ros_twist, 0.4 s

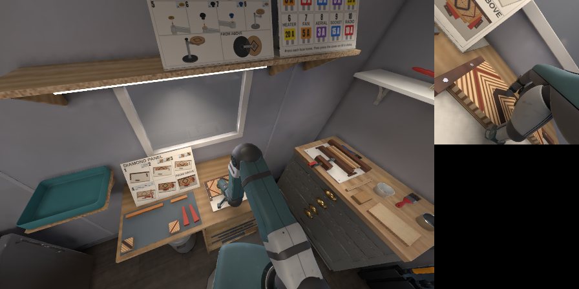R 497 263 49, 28 6 -96, 77 58 26, 41, tips 15 8 124, 15 84 125, 6 43 72. Base. Camera 20 191 942, 69 15 -70, 21 -98 0

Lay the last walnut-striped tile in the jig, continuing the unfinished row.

twist: {linear: {x: -0.027, y: 0.012, z: 0.059}, angular: {x: -0.02, y: 0.00, z: 0.07}}
gripper: {position: 0.041}
thumb: {thumb_x: 0.000, thumb_y: 0.000, thumb_z: 0.000}
index: {index_x: 0.000, index_y: 0.000, index_z: 0.000}
middle: {middle_x: 0.000, middle_y: 0.000, middle_z: 0.000}
cmd_vel: {linear: {x: 0.000, y: 0.000}, angular: {z: 0.000}}
